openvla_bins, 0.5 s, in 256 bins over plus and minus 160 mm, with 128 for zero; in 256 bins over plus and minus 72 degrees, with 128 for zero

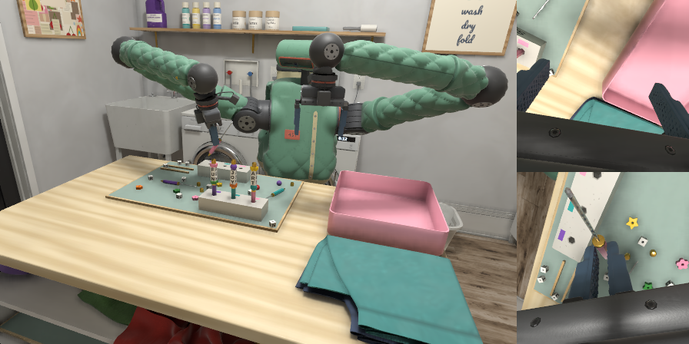R -143 -105 1085, 9 81 58, 34 52 -78, 11. L 167 -114 914, -3 93 36, 100 5 -4, 110. Camera 1322, 3 -93 -36

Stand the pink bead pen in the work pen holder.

163 119 144 136 125 94 21 128 128 128 128 128 128 255
